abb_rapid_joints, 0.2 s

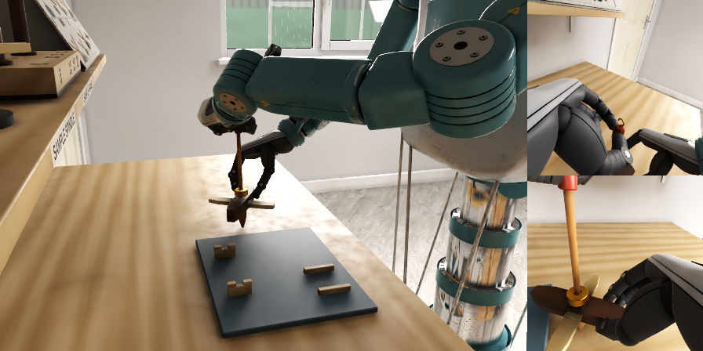R joints 9 29 -42 109 -10 -56 99, 447 -130 61, 29 49 -82, 85 -52 0, 19, tips 15 29 124, 24 63 126, 6 63 125. L joints 57 15 -67 71 97 -44 12, 469 -95 191, -49 -61 -63, -80 61 4, 2, tips 18 -34 106, 19 -58 108, 7 -45 63. Torso joints 399. Base. Camera 582 716 388, -18 -93 -33, -98 19 1
T_ROB_R: MoveAbsJ [9.0,29.3,-42.1,108.6,-10.3,-56.0,99.2], vmax, fine, tool0;
T_ROB_R: g_MoveTo 19.2;
T_ROB_R: Set_thumb [15.2,28.6,124.4];
T_ROB_R: Set_index [23.5,63.0,125.7];
T_ROB_R: Set_middle [6.2,62.6,125.4];
T_ROB_L: MoveAbsJ [57.1,14.5,-67.3,70.8,96.9,-44.2,11.5], vmax, fine, tool0;
T_ROB_L: g_MoveTo 2.3;
T_ROB_L: Set_thumb [18.4,-34.1,106.3];
T_ROB_L: Set_index [18.7,-57.8,108.1];
T_ROB_L: Set_middle [6.7,-44.8,62.7];
Set_torso [399.4];
Set_base [0.0,0.0,0.0];

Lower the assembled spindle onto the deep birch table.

T_ROB_R: MoveAbsJ [9.0,29.3,-42.1,108.7,-10.2,-56.1,99.1], vmax, fine, tool0;
T_ROB_R: g_MoveTo 4.5;
T_ROB_R: Set_thumb [18.8,54.9,115.2];
T_ROB_R: Set_index [21.0,46.1,119.6];
T_ROB_R: Set_middle [5.8,52.8,121.5];
T_ROB_L: MoveAbsJ [56.6,15.5,-68.0,72.6,96.1,-42.9,11.8], vmax, fine, tool0;
T_ROB_L: g_MoveTo 0.0;
T_ROB_L: Set_thumb [20.5,-56.9,91.3];
T_ROB_L: Set_index [23.0,-36.7,93.1];
T_ROB_L: Set_middle [6.8,-44.9,62.6];
Set_torso [398.5];
